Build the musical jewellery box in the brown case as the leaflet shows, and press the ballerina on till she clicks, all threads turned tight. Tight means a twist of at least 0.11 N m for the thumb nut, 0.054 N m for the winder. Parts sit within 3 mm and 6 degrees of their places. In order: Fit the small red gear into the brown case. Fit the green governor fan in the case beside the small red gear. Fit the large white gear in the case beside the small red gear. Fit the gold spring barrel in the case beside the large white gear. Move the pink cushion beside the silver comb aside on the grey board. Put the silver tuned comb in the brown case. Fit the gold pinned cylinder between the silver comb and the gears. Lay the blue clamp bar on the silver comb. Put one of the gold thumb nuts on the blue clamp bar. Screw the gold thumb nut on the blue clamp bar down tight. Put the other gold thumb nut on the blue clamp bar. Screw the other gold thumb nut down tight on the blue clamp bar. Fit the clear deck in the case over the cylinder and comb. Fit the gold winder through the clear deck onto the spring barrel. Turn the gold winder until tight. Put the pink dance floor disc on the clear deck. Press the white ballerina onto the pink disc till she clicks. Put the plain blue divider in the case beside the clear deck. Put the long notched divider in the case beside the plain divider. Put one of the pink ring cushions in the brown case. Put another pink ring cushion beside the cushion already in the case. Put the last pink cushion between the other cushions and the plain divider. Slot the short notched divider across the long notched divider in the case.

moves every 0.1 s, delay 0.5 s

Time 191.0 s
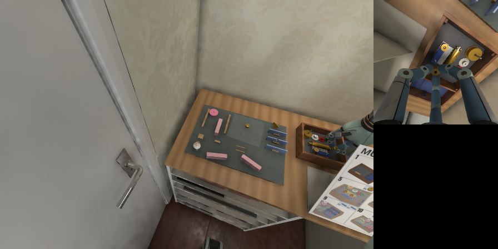C555 R649647327500600500536500593014t500485646i512507646m487508646e598540273

R499517499500499501500
R499514499
R500510500500500500500
hold
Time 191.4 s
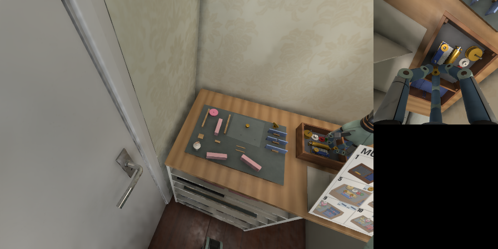C555 R649648327500600500536500593014t500485646i512507646m487508646e598540273

R500501500
hold
hold
Rt500507497i493495496
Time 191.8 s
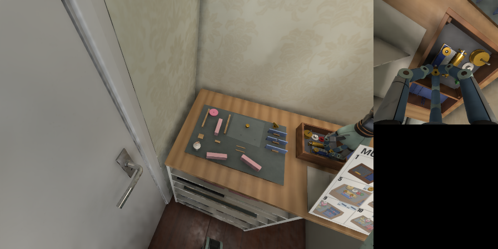C555 R649654326499600500535501594013t500485646i512508646m487507646e600543274

R500501500
R500502500
R500503500
R500503500
R500503500
